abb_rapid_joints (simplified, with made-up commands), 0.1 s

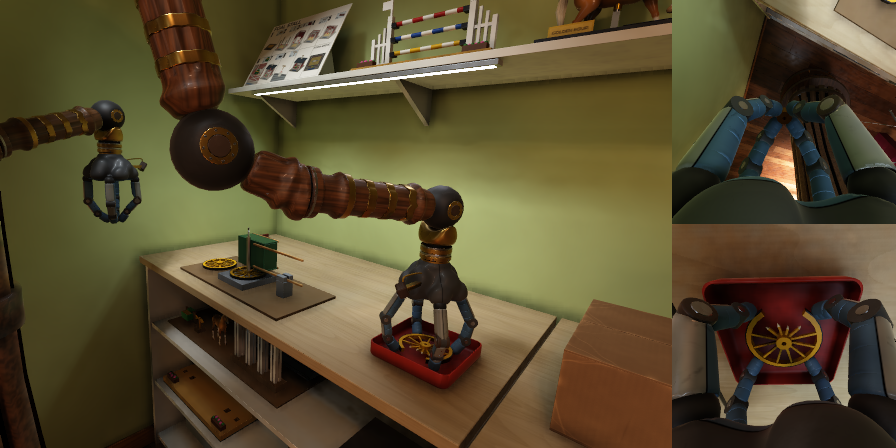R joints 86 10 -46 77 8 -84 -66, 424 -616 815, 0 0 -100, 91 42 0, 104, tips 0 -62 179, 62 -1 178, 0 62 178, -62 0 179. L joints -18 -15 22 121 6 -107 139, 416 290 975, 0 0 -100, 76 -65 0, 16, tips 0 19 178, 18 1 177, 0 -17 177, -18 1 177. Torso joints 640. Base. Camera -271 -699 1185, 90 38 -19, 40 -92 5
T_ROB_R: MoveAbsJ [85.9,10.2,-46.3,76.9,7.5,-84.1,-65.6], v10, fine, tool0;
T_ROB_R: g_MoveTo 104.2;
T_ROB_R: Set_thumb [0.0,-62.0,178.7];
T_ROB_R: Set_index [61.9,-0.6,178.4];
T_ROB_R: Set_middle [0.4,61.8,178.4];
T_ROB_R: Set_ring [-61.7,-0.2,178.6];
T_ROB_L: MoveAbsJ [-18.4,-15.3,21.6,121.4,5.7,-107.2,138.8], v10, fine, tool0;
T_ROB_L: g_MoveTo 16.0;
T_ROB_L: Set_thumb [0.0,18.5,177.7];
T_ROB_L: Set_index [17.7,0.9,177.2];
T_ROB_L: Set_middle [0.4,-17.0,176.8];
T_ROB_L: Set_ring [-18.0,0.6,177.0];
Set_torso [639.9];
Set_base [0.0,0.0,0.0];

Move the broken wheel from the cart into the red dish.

T_ROB_R: MoveAbsJ [85.9,10.2,-46.2,76.5,7.5,-83.6,-65.7], v20, fine, tool0;
T_ROB_R: g_MoveTo 103.8;
T_ROB_R: Set_thumb [0.0,-63.0,178.7];
T_ROB_R: Set_index [62.5,0.4,178.4];
T_ROB_R: Set_middle [-0.6,62.4,178.4];
T_ROB_R: Set_ring [-62.7,-0.2,178.6];
T_ROB_L: g_MoveTo 1.2;
T_ROB_L: Set_thumb [0.0,8.9,172.5];
T_ROB_L: Set_index [5.6,1.0,170.9];
T_ROB_L: Set_middle [0.7,-5.0,169.9];
T_ROB_L: Set_ring [-6.0,1.0,170.9];
Set_base [0.0,0.1,0.0];
